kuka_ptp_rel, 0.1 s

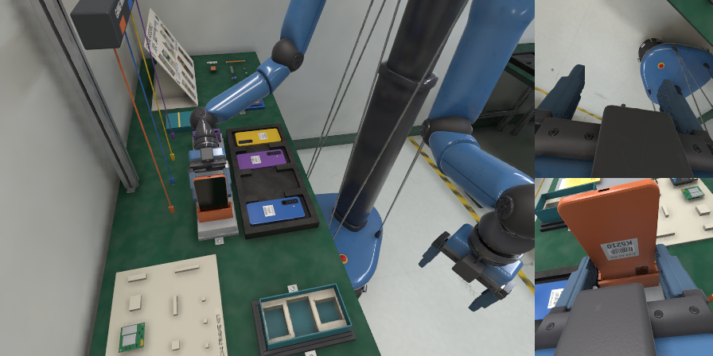R joints 1 14 61 72 -63 -95, 590 -38 124, 39 83 -39, 91 -42 0, 76. L joints 43 3 111 0 -114 -43, 345 460 182, 0 0 -100, 0 -100 0, 94. Torso joints 806. Base. Camera 778 427 713, -42 -53 -73, -80 60 3

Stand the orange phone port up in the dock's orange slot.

R: PTP_REL {A1 0.08, A2 -0.04, A3 0.06, A4 -0.04, A5 -0.04, A6 0.02}
R: GRIP(94.0)
